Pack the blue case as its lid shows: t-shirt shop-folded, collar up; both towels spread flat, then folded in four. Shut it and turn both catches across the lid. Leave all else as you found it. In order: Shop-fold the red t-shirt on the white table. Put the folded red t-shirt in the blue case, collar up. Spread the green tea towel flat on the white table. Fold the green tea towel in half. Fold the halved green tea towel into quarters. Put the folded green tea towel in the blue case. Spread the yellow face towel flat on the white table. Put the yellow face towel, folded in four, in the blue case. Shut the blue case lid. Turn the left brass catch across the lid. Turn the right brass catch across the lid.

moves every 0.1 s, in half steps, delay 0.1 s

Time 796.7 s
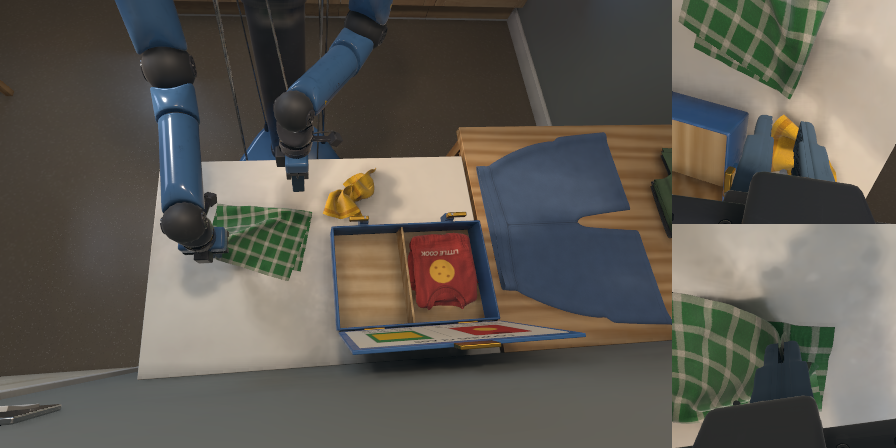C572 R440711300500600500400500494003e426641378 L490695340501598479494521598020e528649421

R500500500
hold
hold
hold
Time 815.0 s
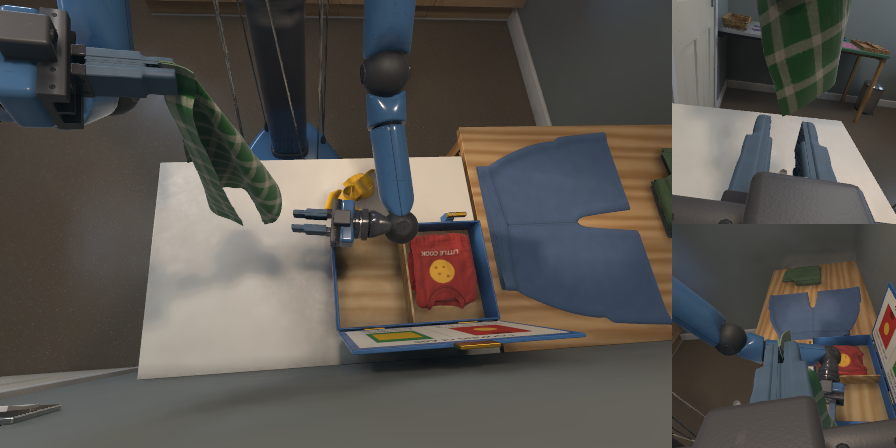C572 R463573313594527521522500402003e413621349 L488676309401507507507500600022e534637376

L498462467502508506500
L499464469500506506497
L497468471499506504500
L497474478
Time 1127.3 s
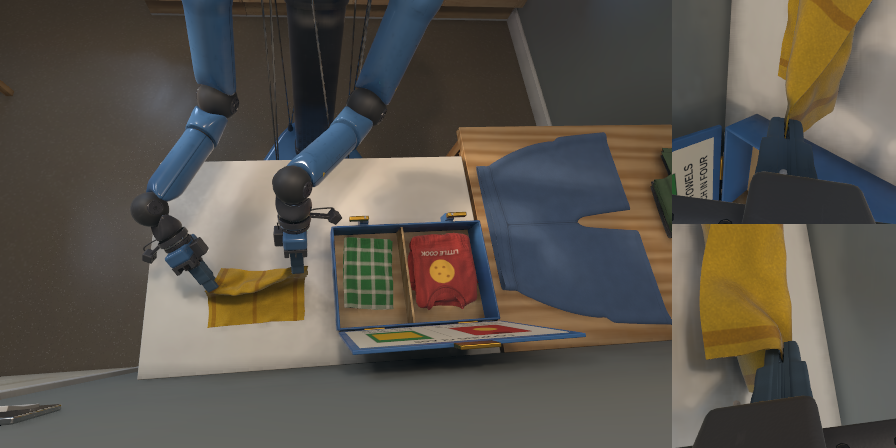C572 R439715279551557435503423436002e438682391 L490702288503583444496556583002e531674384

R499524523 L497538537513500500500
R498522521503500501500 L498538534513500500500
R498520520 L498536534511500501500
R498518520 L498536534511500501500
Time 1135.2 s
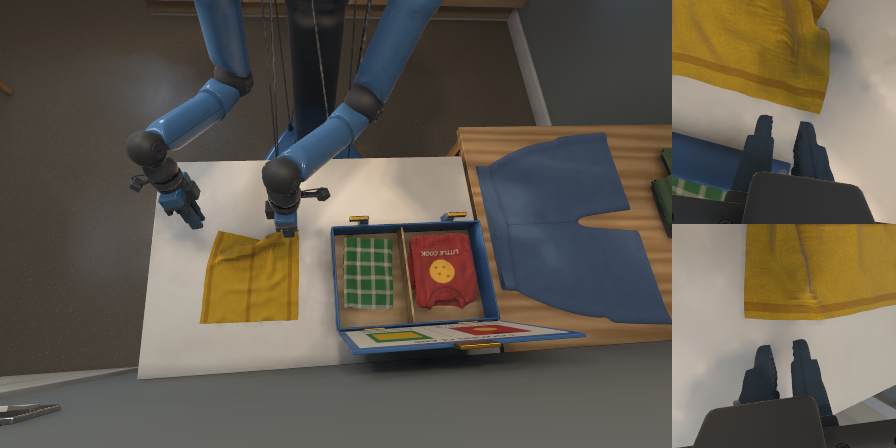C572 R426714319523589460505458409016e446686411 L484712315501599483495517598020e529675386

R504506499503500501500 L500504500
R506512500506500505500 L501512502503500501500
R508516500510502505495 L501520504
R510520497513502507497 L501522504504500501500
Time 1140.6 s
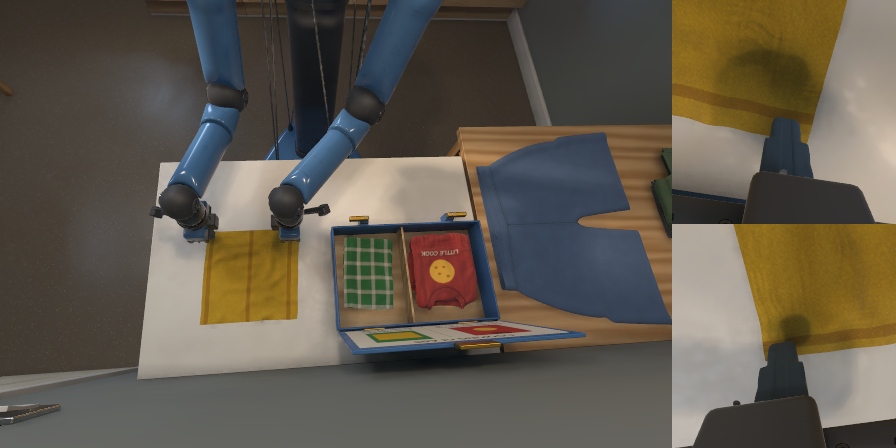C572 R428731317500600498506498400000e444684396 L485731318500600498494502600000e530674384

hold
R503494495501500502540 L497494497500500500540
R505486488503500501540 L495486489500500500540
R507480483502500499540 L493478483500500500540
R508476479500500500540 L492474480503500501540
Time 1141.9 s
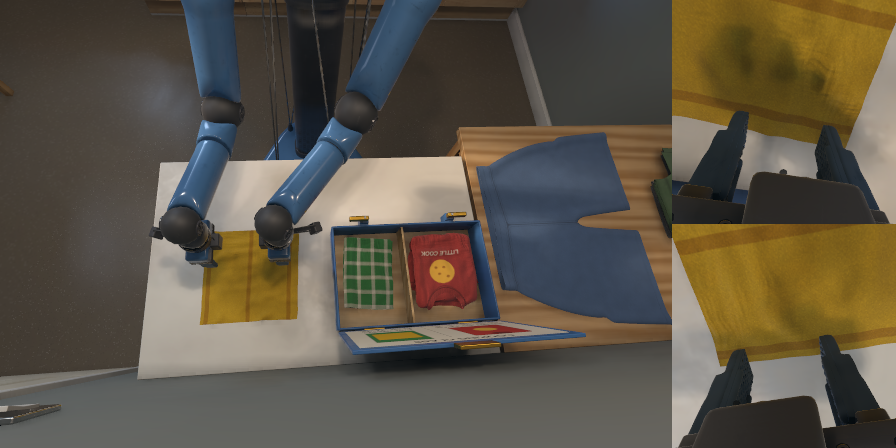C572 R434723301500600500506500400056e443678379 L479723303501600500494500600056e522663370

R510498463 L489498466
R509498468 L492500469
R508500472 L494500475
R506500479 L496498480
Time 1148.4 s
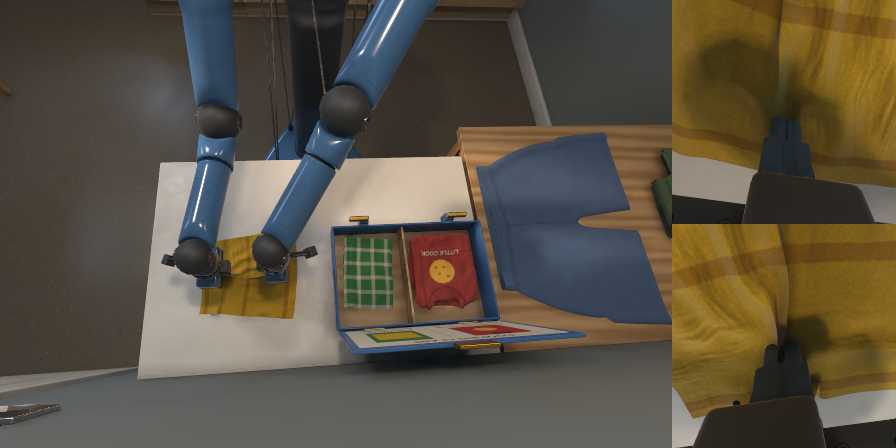C572 R437736290499600500506500400003e444673369 L477735293500600500494500600000e513638352

R499510503500500500497 L500502500
L500502500
hold
hold
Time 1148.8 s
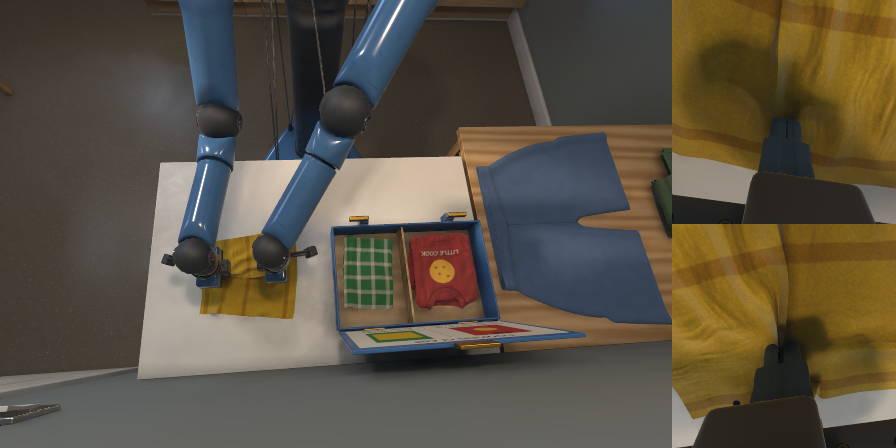C572 R437736290500600500506500400003e444673369 L477735293500600500494500600000e513638353

hold
Le503510501
hold
hold
hold
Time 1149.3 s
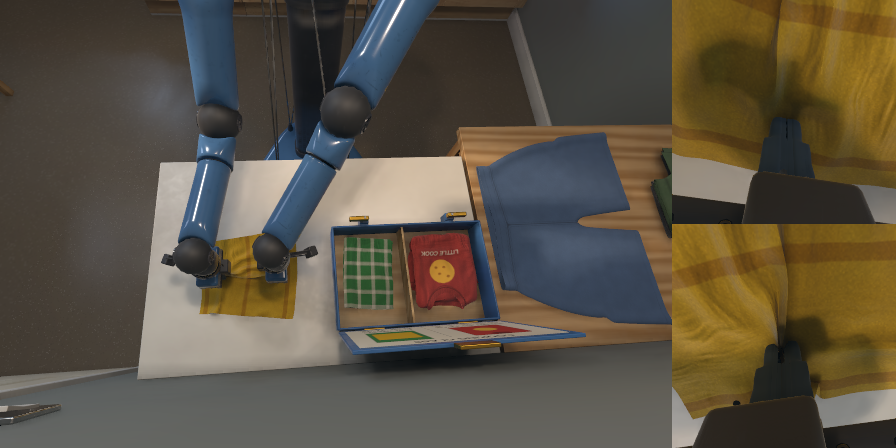C572 R437736290500600500506500400003e444673369 L477736293500600500494500600000e514639353

L497500497
hold
Re501508502 Le499504498
L499502498e504520507
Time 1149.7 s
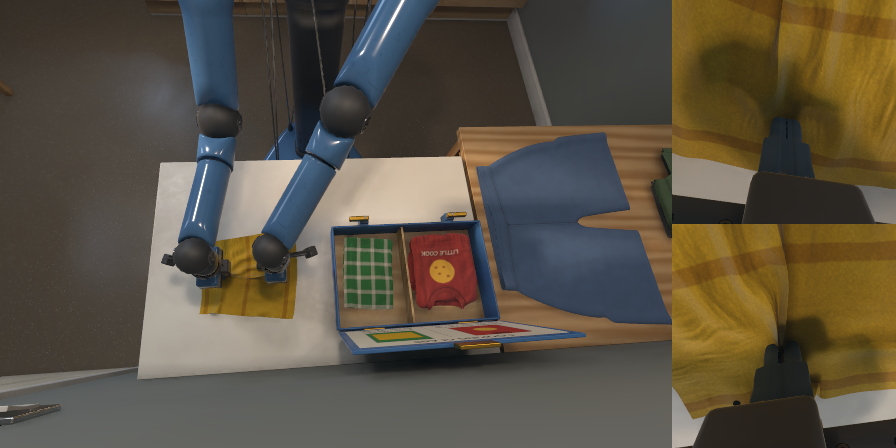C572 R437736290500600500506500400003e444673369 L477735293500600500494500600000e514639353

Le507526510
Le507520508
Le504516505
hold
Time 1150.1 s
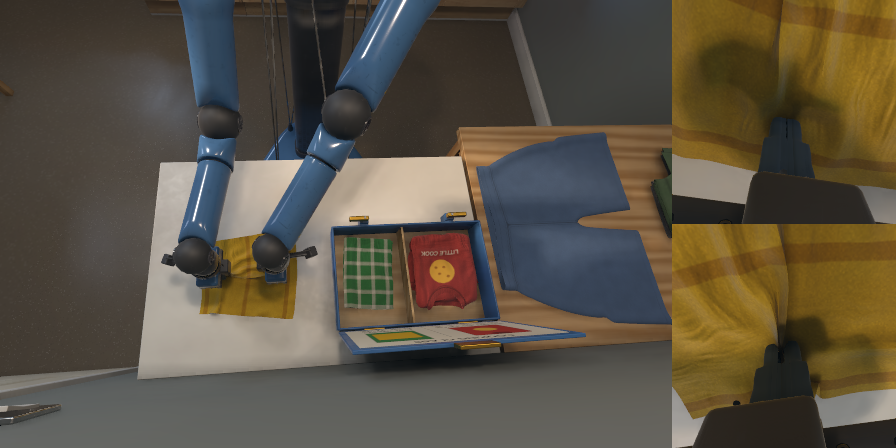C572 R437736290500600500506500400003e444674369 L477735293500600500494500600000e515643354

Le503510503
hold
Le503510503
hold
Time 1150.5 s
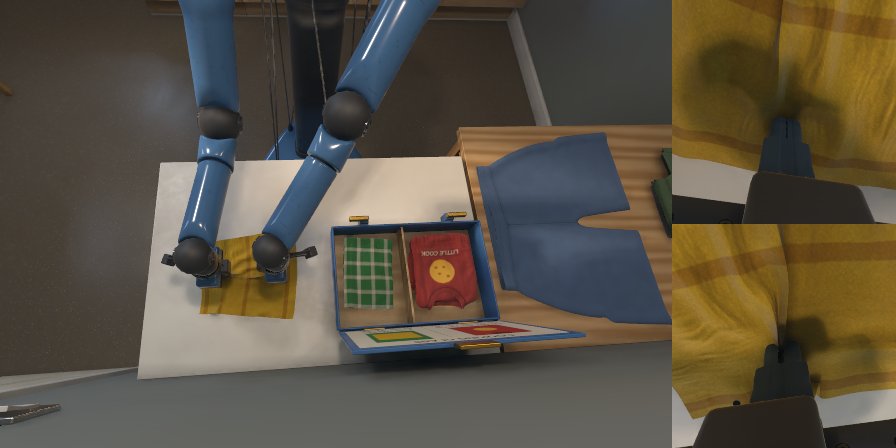C572 R437736290500600500506500400003e444675369 L477735293500600500494500600000e515645355

Le501506502
hold
hold
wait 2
L499494498
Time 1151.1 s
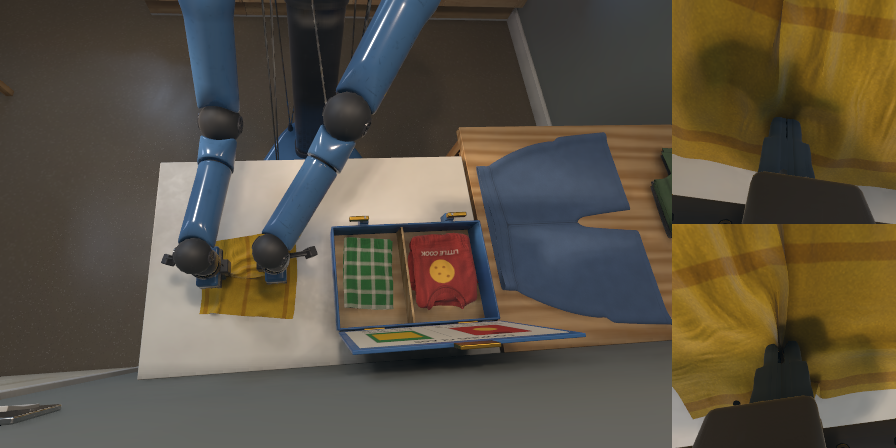C572 R437736290500600500506500400003e444675369 L477736293500600500494500600000e515646356

L499486498
L499484498
L499486496
hold
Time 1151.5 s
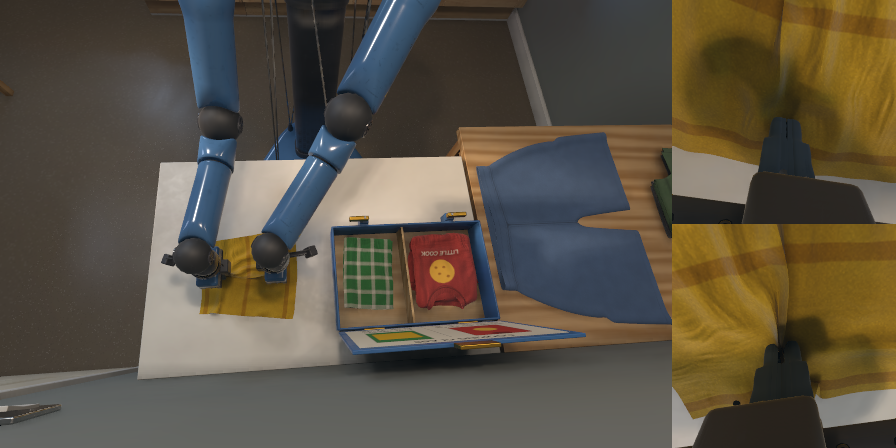C572 R437736290500600500506500400003e444675369 L477733293500600500494500600000e516649357

hold
hold
hold
hold
L499500496
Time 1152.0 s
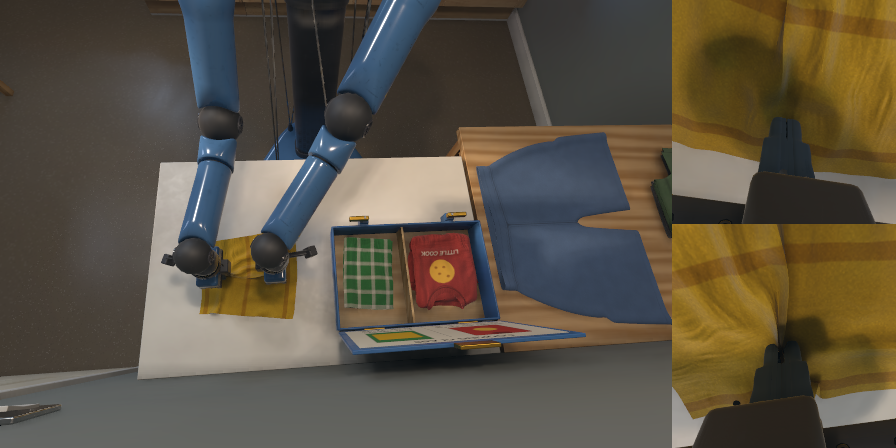C572 R437736290500600500506500400003e444675369 L477732292500600500494500600000e516649357

hold
hold
L500502500502498499500
hold
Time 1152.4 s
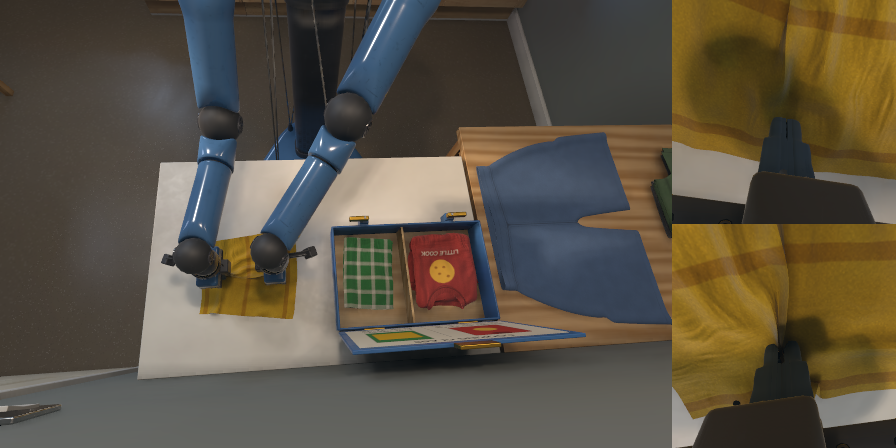C572 R437736290500600500506500400003e444675369 L477732292500600500494500600000e516648356

L497500499500500500540
L497502499500500500540
L499502498500500500540
L499500498500500500540
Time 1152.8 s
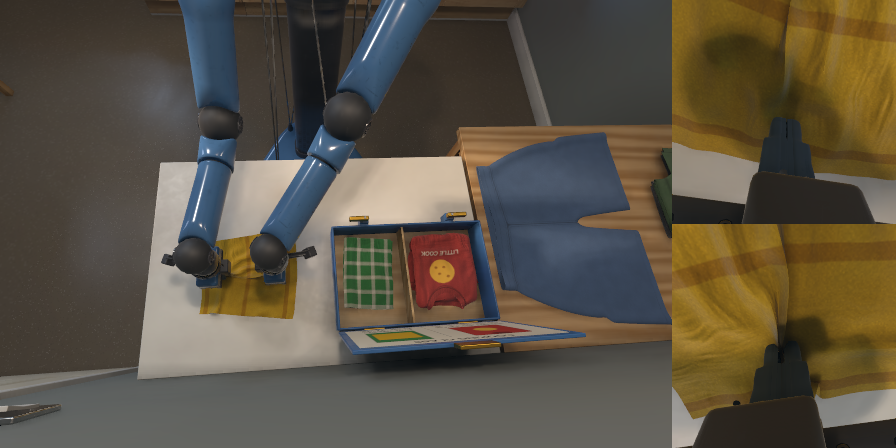C572 R437736290500600500506500400003e444675369 L477732292500600500494500600000e515647356

L500500500500500500540
L500500500500500500540
L500502500500500500527
hold
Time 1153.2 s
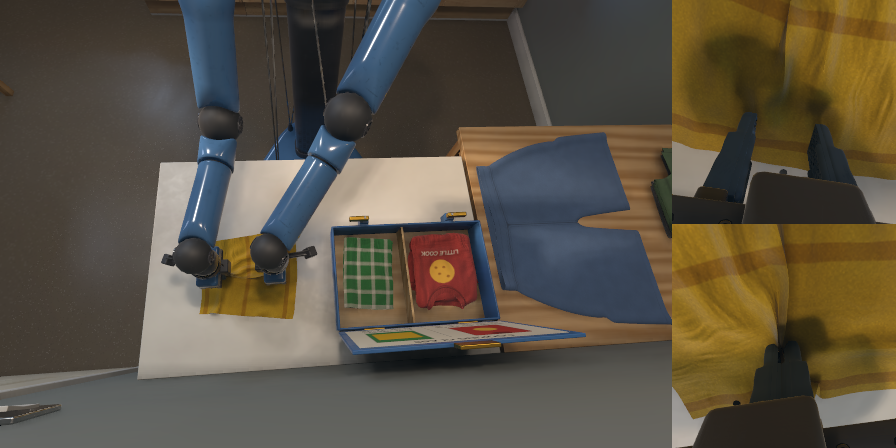C572 R437736290500600500506500400003e444675369 L477732292500600500494500600051e516647356

hold
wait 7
R501508502 L499500498e500506500
Re501512502 Le503518503
Re501520502 Le507534508
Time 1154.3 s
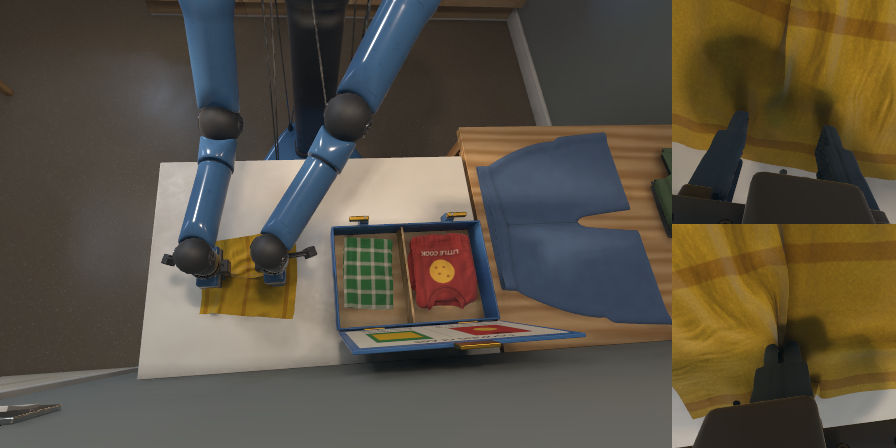C572 R437736290500600500506500400003e444676369 L477732292500600500494500600056e516648356

Re500528500 L499498498e507544510
Re500534500 L499498498e507548508
Re500536500 Le504548507
Re499534498 Le504544505
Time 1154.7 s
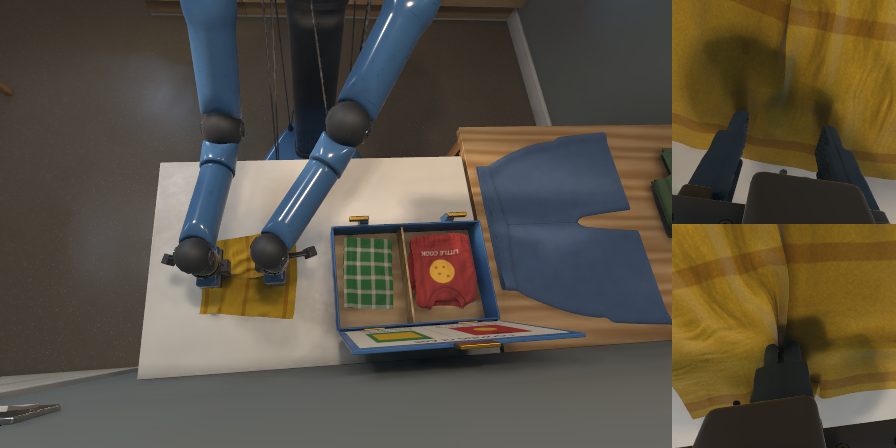C572 R437736290499600500506500400003e444681369 L477732292500600500494500600056e517657358

Re499528498 L500502500e503536503
Re500522500 Le501524502
R501510502
hold
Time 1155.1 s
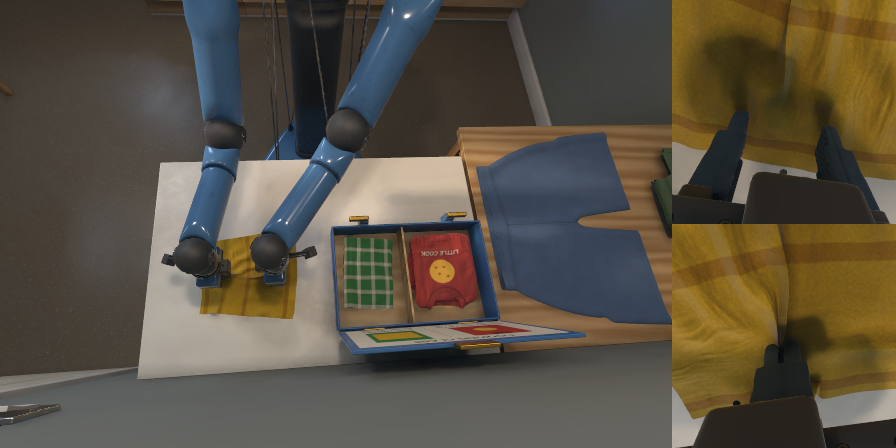C572 R437736290500600500506500400003e444687369 L477732292500600500494500600056e518665359

hold
hold
hold
L498506501
L499512503501502502500
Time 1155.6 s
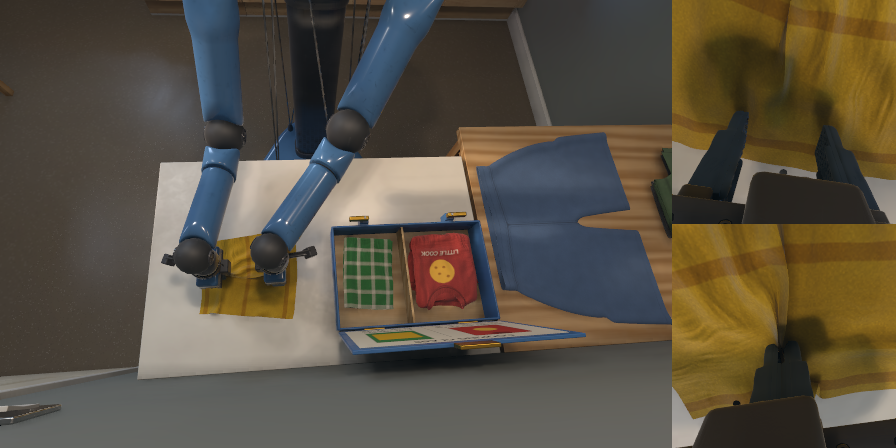C572 R437736290499600500506500400003e444687369 L477732292500600500494500600056e518665359

L499514503
L500510500
L500506500
hold
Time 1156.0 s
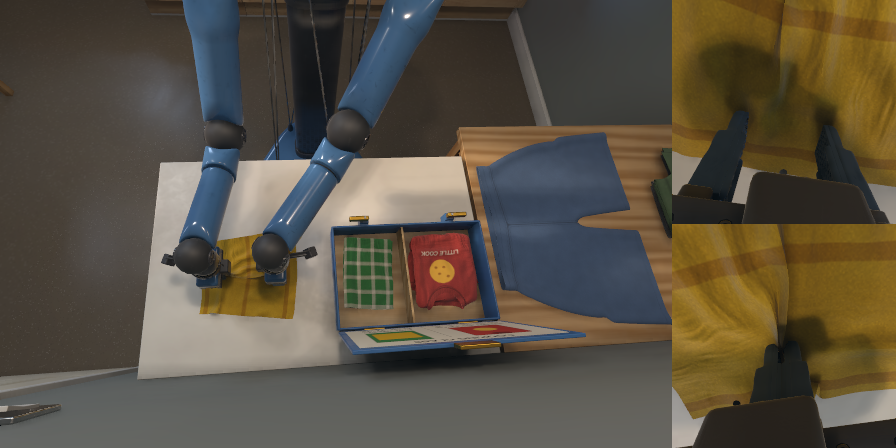C572 R437736290499600500506500400003e444687369 L477734292499600500495500600056e518666360

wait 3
L499502498
L499506498
L499510498
L500510500
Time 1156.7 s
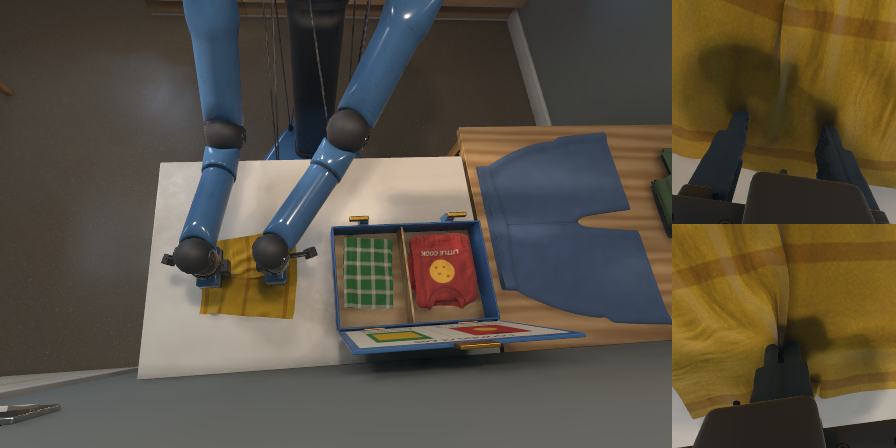C572 R437736290499600500506500400003e444687369 L477735292499600500495500600056e518665360

L500508500
hold
hold
L500506500502500499492
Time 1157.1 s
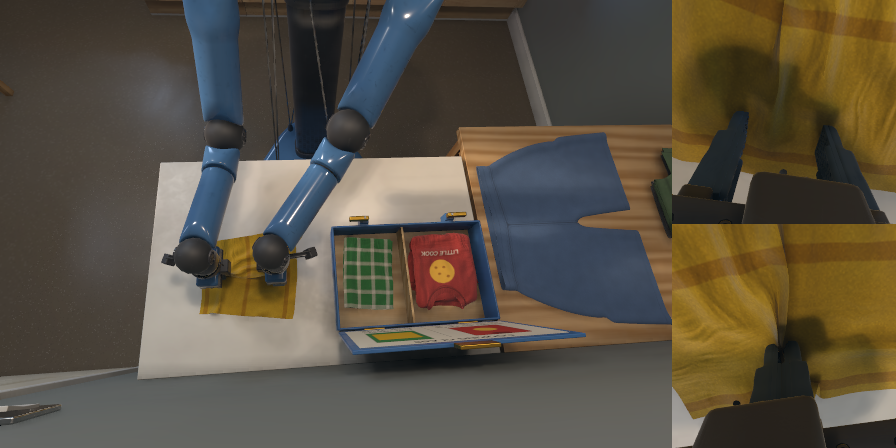C572 R437736290499600500506500400003e444687369 L477736292499600500495500600056e518665360

hold
L500508500
L500510500500500500500
hold
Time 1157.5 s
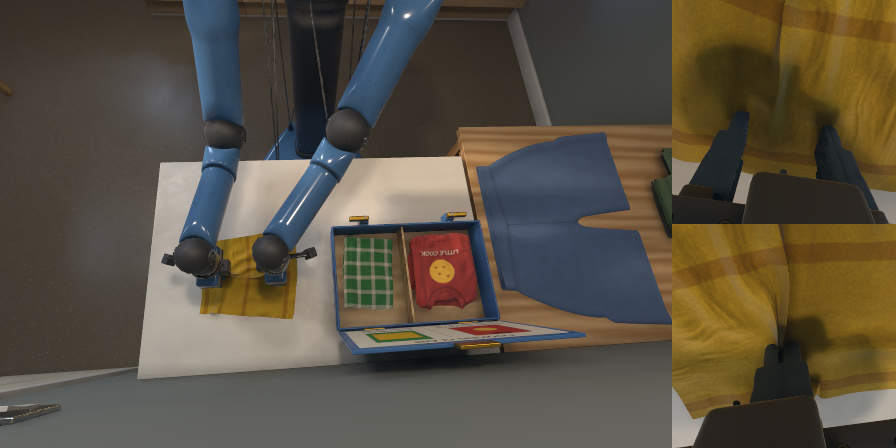C572 R437736290499600500506500400003e444687369 L476736292500600500494500600049e518665359

L500510500502500499492
hold
L501510502500500500492
hold
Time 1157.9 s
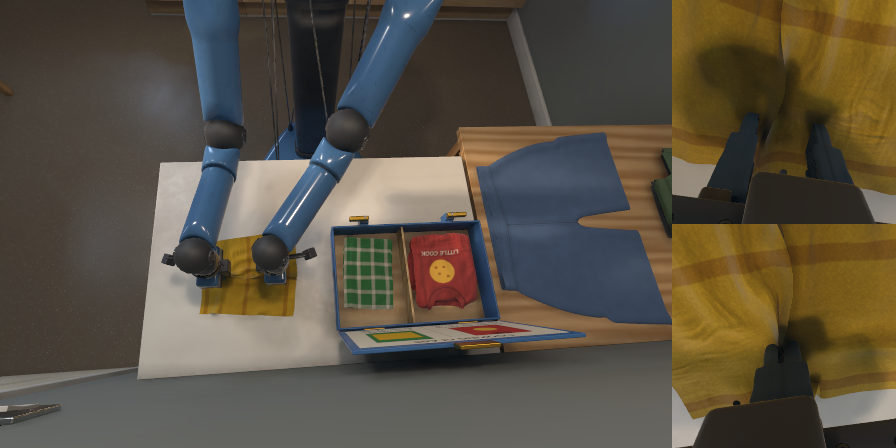C572 R437736290499600500506500400003e444687369 L476736292500600500494500600034e517664359

L501510502502500499492
hold
L503512501500500500492
hold
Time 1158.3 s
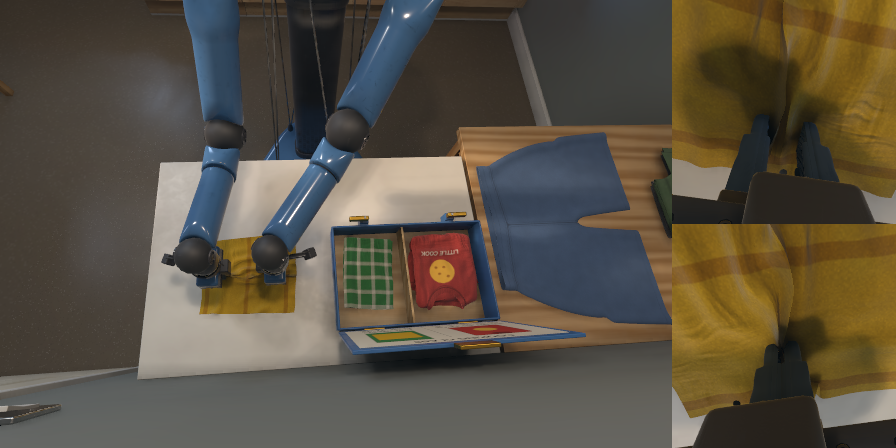C572 R437736290499600500506500400003e444687369 L476736292500600500494500600019e517664359

L503510501502500499493
L503512501
L503512501502500499496
hold
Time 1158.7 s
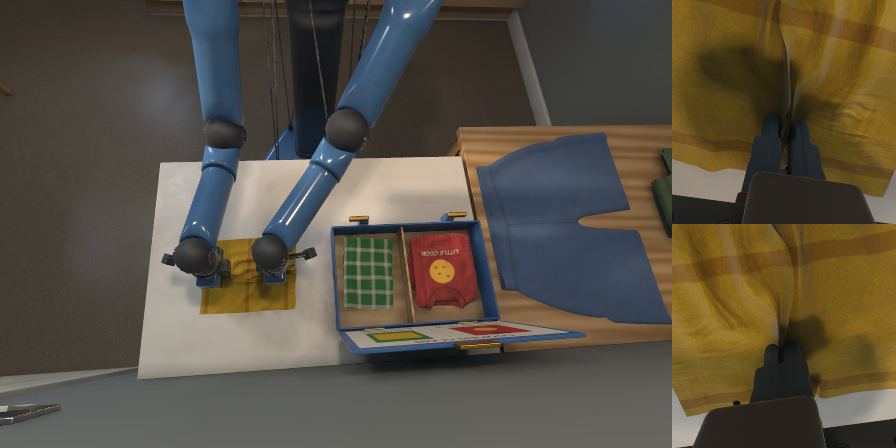C572 R437736290499600500506500400003e444687369 L476736292500600500494500600005e517664359

L501512502500500500497
hold
hold
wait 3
L503512501502500499500
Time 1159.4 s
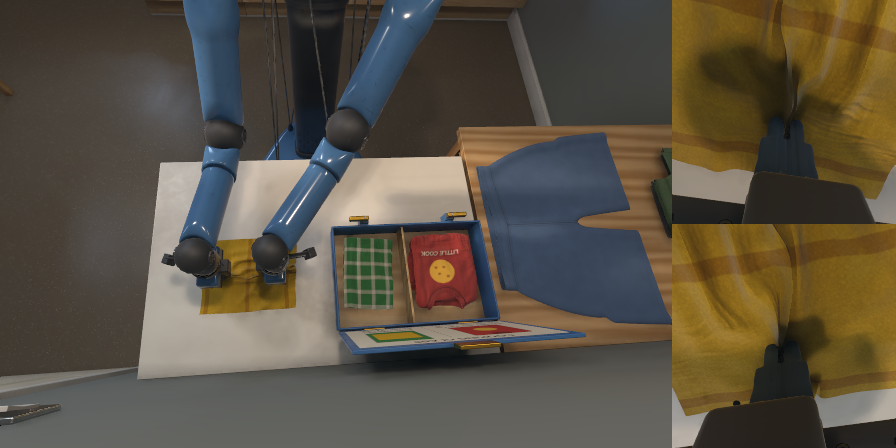C572 R437736290499600500506500400003e444687369 L476736292500600500494500600003e518665359

hold
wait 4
L501514502
hold
hold
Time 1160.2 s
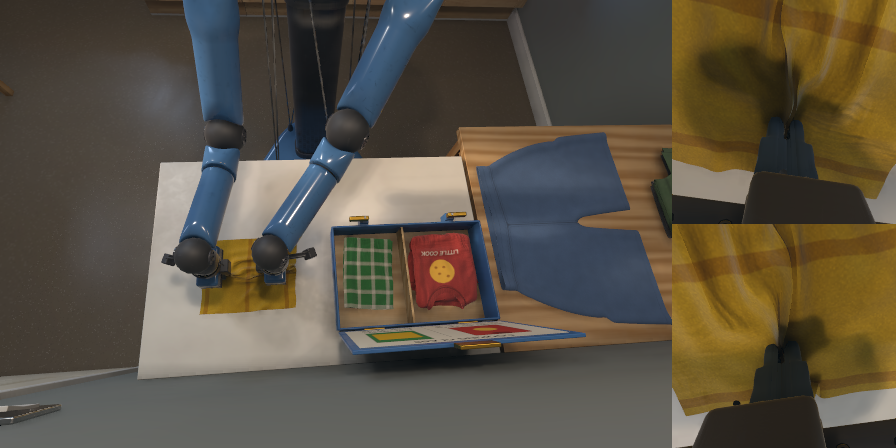C572 R437736290499600500506500400003e444687369 L476736292500600500494500600003e517664359

L503512501
hold
hold
R499504503 L503506501500500500500
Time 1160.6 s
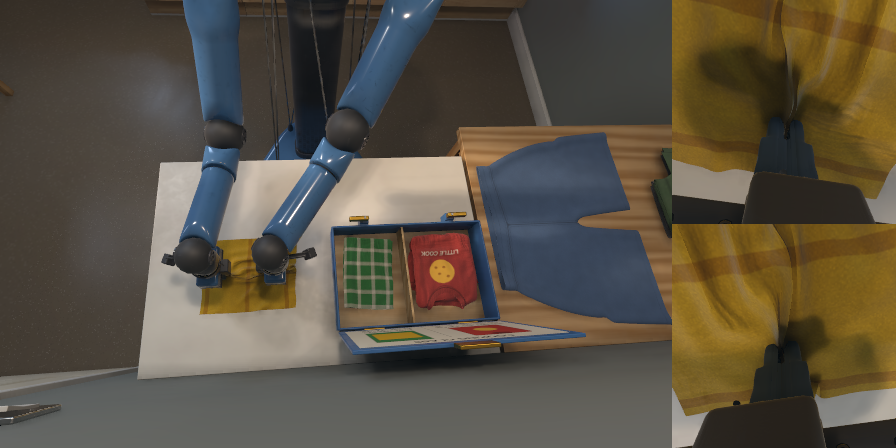C572 R437736290499600500506500400003e444687369 L476736292500600500494500600003e517664359

R498498501500500500500 L503500501
R500488500497500499500 L503492501497500499500
R500480500496500499500 L503482501496500499500
R499476498496500499500 L502474499496500499500
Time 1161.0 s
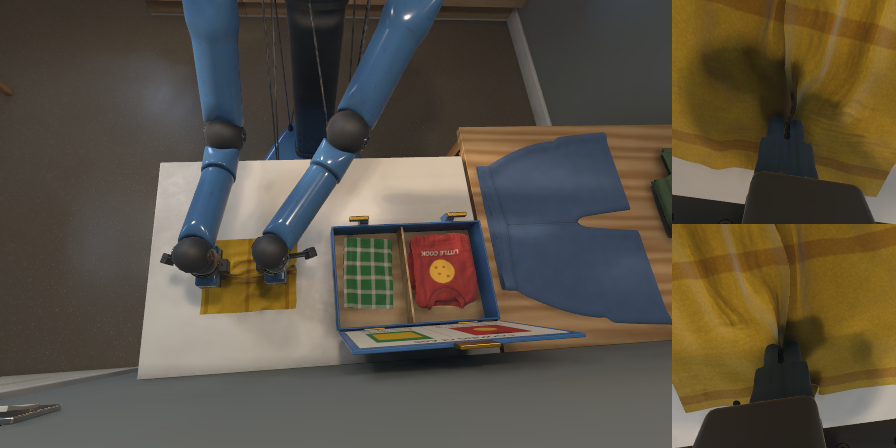C572 R437734290500600499506499400003e444688369 L477735292500600499494501600003e518666360

R499472498494500500500 L503472497494500500500
R499470496494500500500 L503470497493500498500
R499468496494500500500 L503468497493500498500
R498466494493500498500 L501466496494500500500
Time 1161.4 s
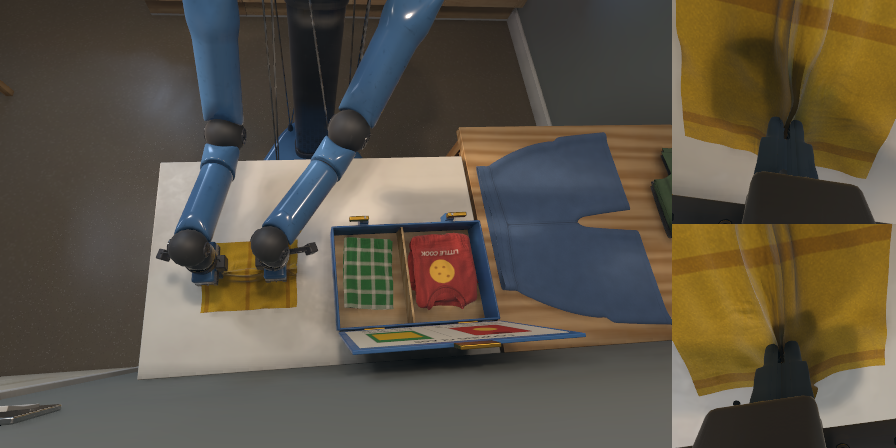C572 R437728289500600494506494400003e444688370 L477728292501600494494506600003e519669363

R500466494491500499500 L500464494491500499500
R500464494489500499500 L500464492489500499500
R500462492489500499500 L500464492489500499500
R501462489489500499500 L501464491489500499500
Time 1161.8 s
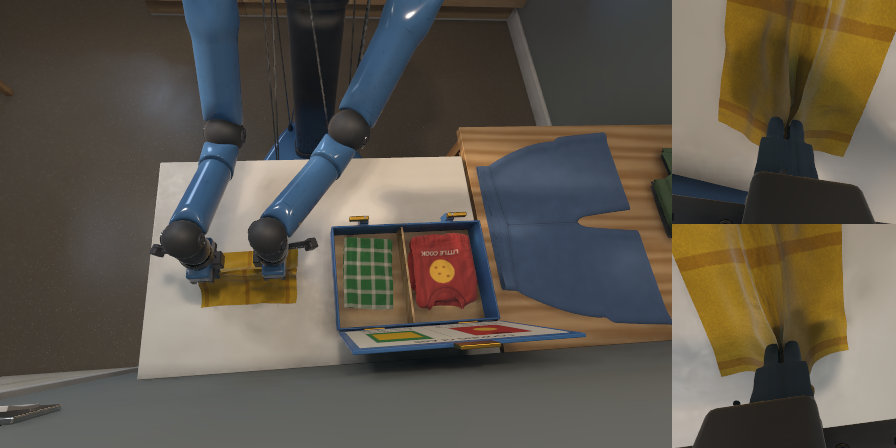C572 R437720288501599487506487401003e443688370 L477721290501599487494513599003e519671364

R501464489489500499500 L501464489489500499500
R501466489489500499500 L501466489489500499500
R500468487489500499500 L500466487489500499500
R500470487490500501500 L500470487489500499500
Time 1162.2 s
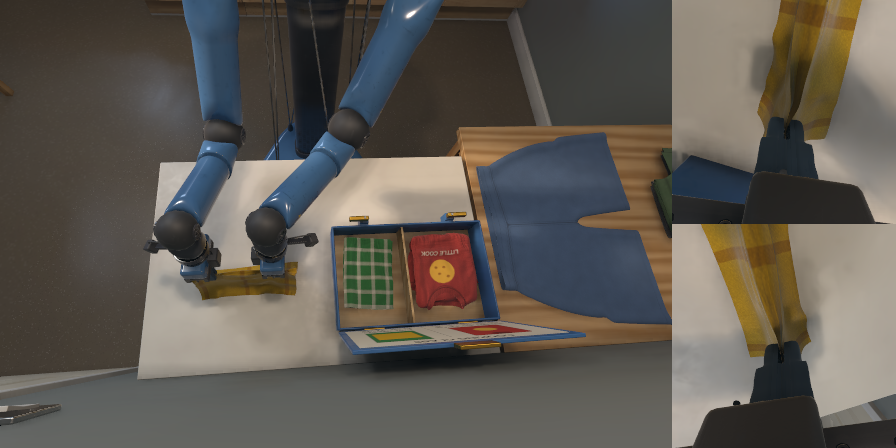C572 R437712285502598479506479402003e443688370 L477713288501598479494521598003e519672365

R501472489490500501500 L501472489489500499500
R503476489489500499500 L501476489489500499500
R501480489491500499500 L501480489489500499500
R499484490491500499500 L501484489492500500500
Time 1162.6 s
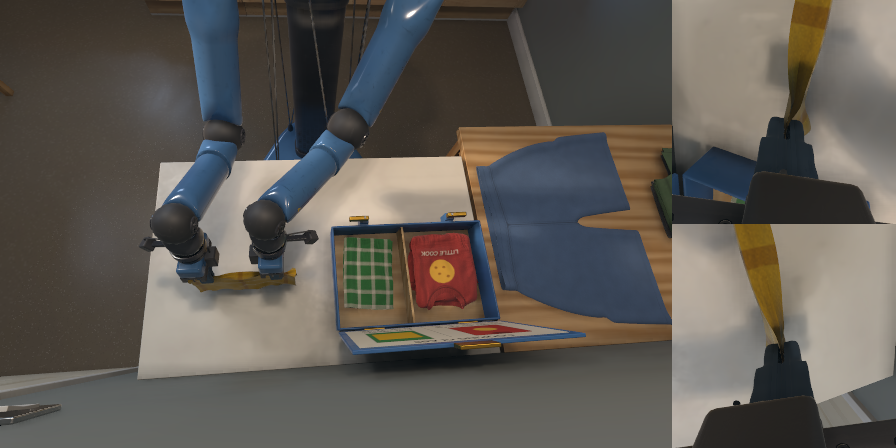C572 R437707282502596472506472404003e443688369 L477707285502596472495529596003e519672366

R500488492494500500500 L500488492494500500500
R501494496 L501492496
hold
hold
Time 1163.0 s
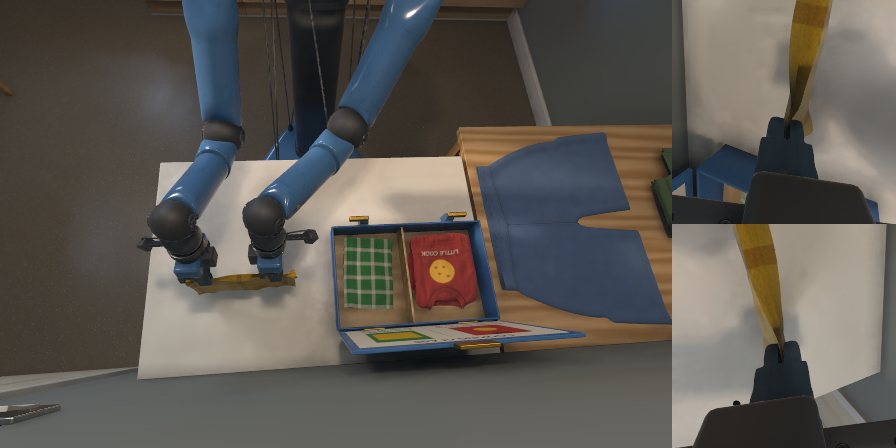C572 R437704281502595469506469405003e443687369 L477705284502595468495532595003e519672366

hold
hold
hold
L501498502
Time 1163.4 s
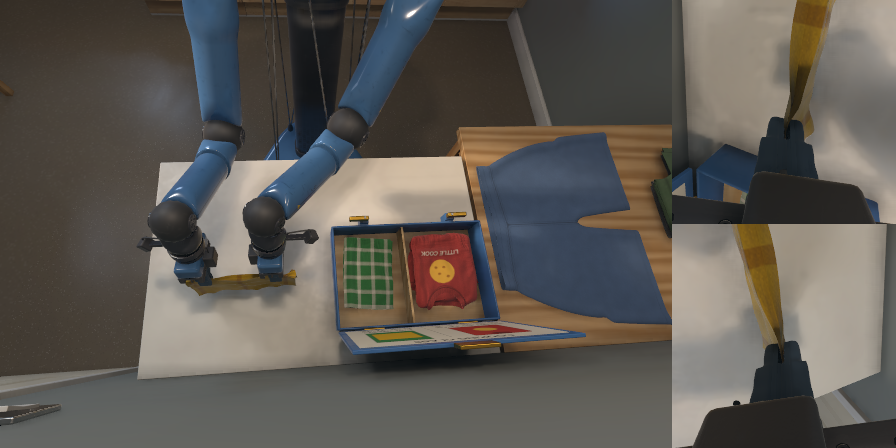C572 R437705281502595469506469405003e443687369 L478705284502595468495532595003e519672366

hold
hold
hold
hold
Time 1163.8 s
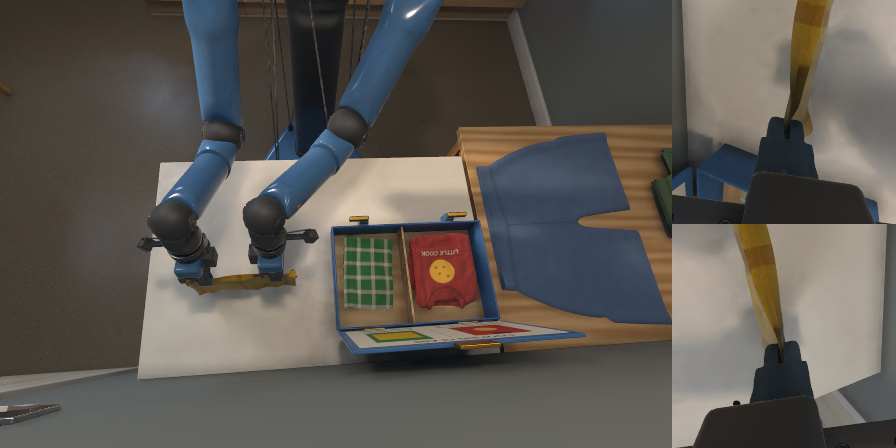C572 R437705281502595469506469405003e443687369 L478705284502595468495532595003e519672366

hold
R499504504 L501504504
R500508508 L500506508
R500512513 L500508513
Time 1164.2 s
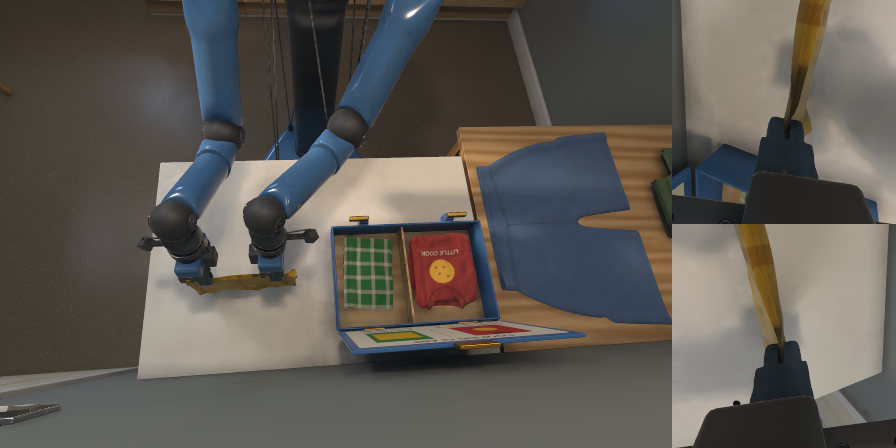C572 R437705282502595469506469405003e443688369 L478705284502595468495532595003e519672366

R498514515 L498510515
R499518517 L497514518
R500518519 L497514518498500501500
R499518523498500501500 L498516521
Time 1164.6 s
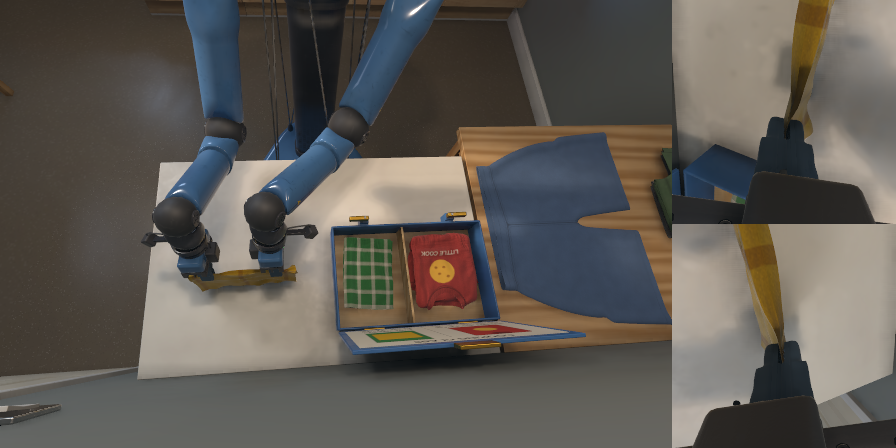C572 R437709285502595469506469405003e443690373 L477708288502595468495532595003e519675369

R500518525 L499516523
R498518528 L500518527
R498518528497500499500 L499520530498500501500
R499520530 L497520530
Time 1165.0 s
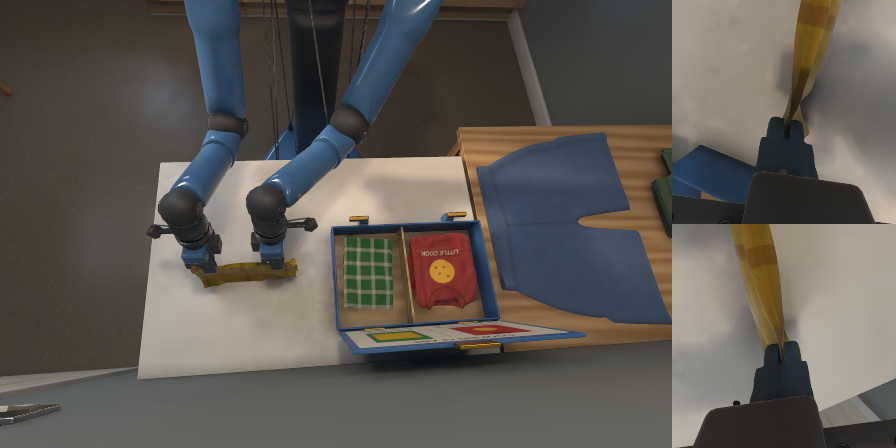C572 R437713291502595468505468405003e444693379 L477712293502594467494533594003e521679373

R499520532 L497520530
R497522532 L499522532
R497522532 L499524532497500499500
R497524532 L497524532
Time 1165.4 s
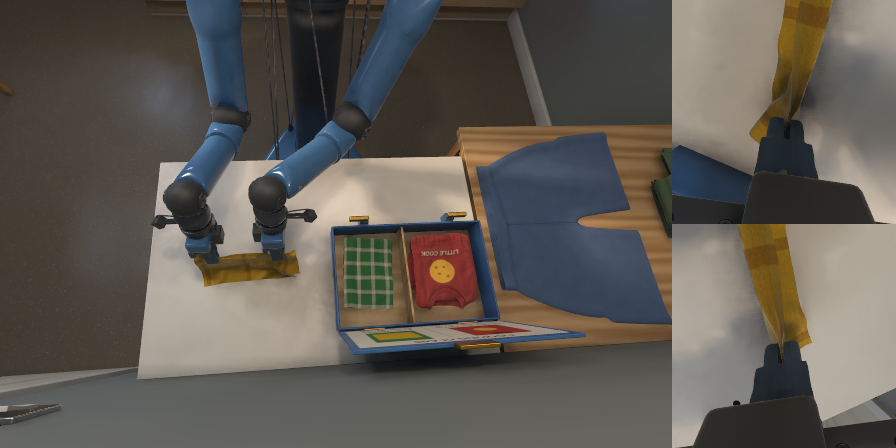C572 R436718297502594467505467406003e444696388 L477717300502594466494534594003e523683379

R499524532 L497524532500500500500
R499524532 L499524530
R499522530 L499524530
R499522530 L497522530
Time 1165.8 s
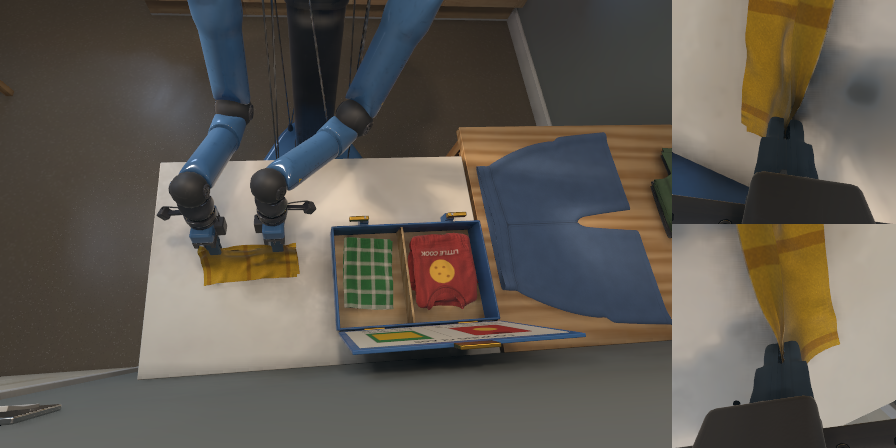C572 R436723304502594467505467406003e445698396 L476722307502594466495534594003e525687385

R499520530 L499520530
R498518528 L498518528
R498518526 L498518526502500499500
R497516524 L499516523
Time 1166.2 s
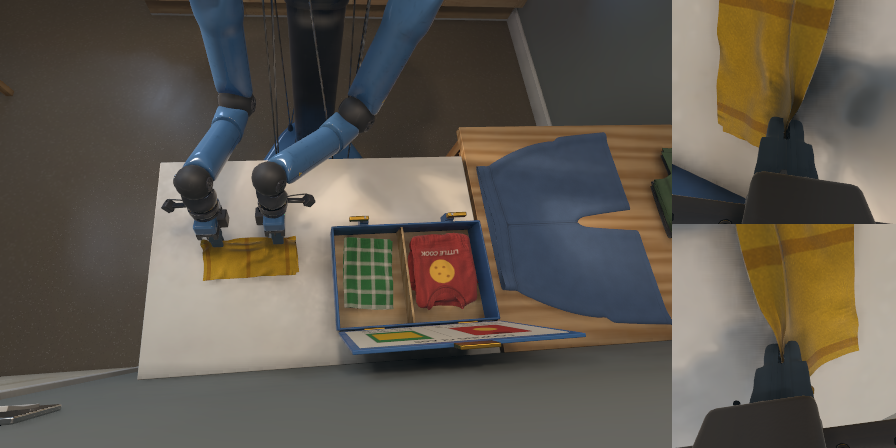C572 R436728310502594467505467406003e446699403 L476727313502594466495534594003e527690390

R499512523503500501500 L499514523
R498512521 L498512521501500502500
R500510519 L500510519
R498508515 L500508515
